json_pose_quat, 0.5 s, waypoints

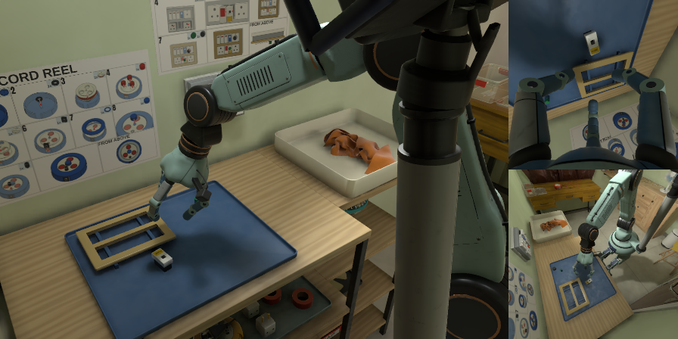R 470 249 132, 24 30 -92, 56 73 39, 62, tips 0 -39 147, 34 20 147, -34 19 147. Base. Camera -199 530 663, 68 -51 -53, -59 -81 1
{"arm": {"position": [0.470, 0.249, 0.132], "rotation": [0.069, 0.314, 0.929, 0.185], "gripper": 0.062, "thumb": [0.000, -0.039, 0.147], "index": [0.034, 0.020, 0.147], "middle": [-0.034, 0.019, 0.147]}, "base": [0.000, 0.000, 0.000]}

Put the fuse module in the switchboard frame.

{"arm": {"position": [0.451, 0.299, 0.070], "rotation": [-0.091, 0.425, 0.890, 0.135], "gripper": 0.063, "thumb": [0.000, -0.040, 0.147]}}
